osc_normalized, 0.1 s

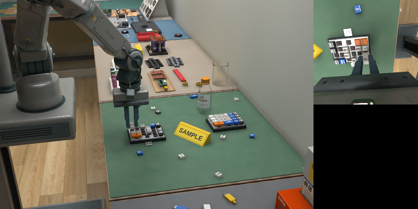R 356 -144 44, 0 0 -100, -100 1 0, 16. Base. Camera 249 -1245 652, 15 88 -44, 98 -18 -2

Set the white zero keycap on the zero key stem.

[-0.003, 0.000, -0.020, 0.001, 0.000, 0.011, 0.80, 0.000, 0.000, 0.000]
